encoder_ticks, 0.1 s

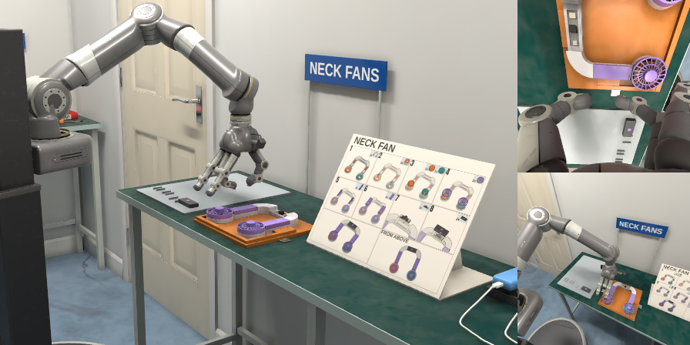R joints 7 56 -65 103 39 73 80, 390 -439 886, 1 -1 -100, -97 26 -1, 35, tips 0 -30 157, 30 122 160, 0 28 160, -30 125 157. Torso joints 740. Camera -985 -1645 1378, 75 62 -24, 64 -77 1
2130,2690,1304,3220,2491,2881,2953,35,0,-30,157,30,122,160,0,28,160,-30,125,157,740

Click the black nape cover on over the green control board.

2028,2654,1268,3344,2515,2842,2954,35,0,-30,157,30,125,156,0,28,160,-30,124,157,741
